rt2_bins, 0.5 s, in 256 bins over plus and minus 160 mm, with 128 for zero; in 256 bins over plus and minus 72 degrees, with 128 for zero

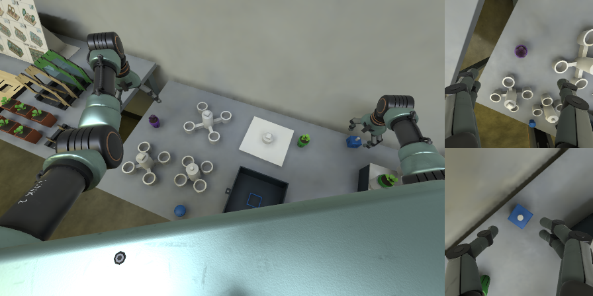R 442 -651 790, 8 -21 -97, -92 -40 0, 69, tips 0 -44 145, 12 43 147, -12 43 147. L 657 237 911, 0 0 -100, 0 -100 0, 126, tips 0 75 145, 12 -74 147, -12 -74 147. Base. Head -9 63. Camera 117 -11 1500, 45 -7 -89, -15 -99 0

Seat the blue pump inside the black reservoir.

0 127 122 132 128 126 190 114 128 128 128 128 128 128 128 128 128 128 128 128 128 128 128 0 128 128 128 128 128 128 128 128 128 128 128 128 128 128
